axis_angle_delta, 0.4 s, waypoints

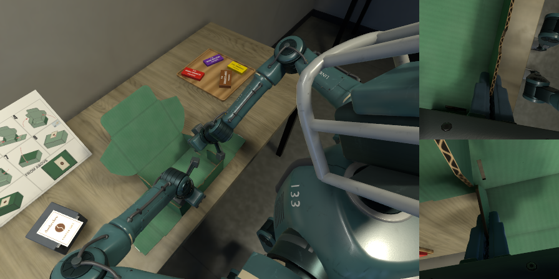R 538 -106 63, 63 3 -77, -4 100 1, 3. L 387 58 51, 1 -27 -96, -100 -1 0, 2. Base. Camera 116 281 863, 38 -44 -81, -77 -63 -2

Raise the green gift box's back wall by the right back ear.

right position: -2.5 0.4 -2.2; rotation: 0.03 0.90 0.44 3.2; gripper: 0.4
left position: 0.1 0.0 -1.0; rotation: 0.50 -0.36 0.79 0.3; gripper: 0.0
base: 0.0 0.0 0.0
